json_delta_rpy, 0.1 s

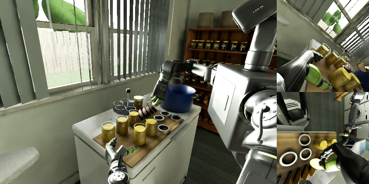R 362 -247 177, 45 -34 -83, -11 89 -43, 0, tips 15 40 124, 23 53 125, 6 53 125, -10 43 56, -22 42 51. L 469 32 70, -26 -94 -20, -96 26 -1, 91, tips 15 6 124, 21 -100 126, 4 -100 126, -12 -100 122, -27 -98 106. Base. Camera 309 562 527, 18 -92 -34, -98 -20 4

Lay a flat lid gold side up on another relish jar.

{"right": {"position": {"x": -4.9, "y": 25.7, "z": -0.9}, "rotation": {"roll": -4.5, "pitch": -0.6, "yaw": 7.5}}, "left": {"position": {"x": 0.3, "y": 0.4, "z": -0.2}, "grip": 0.95}}
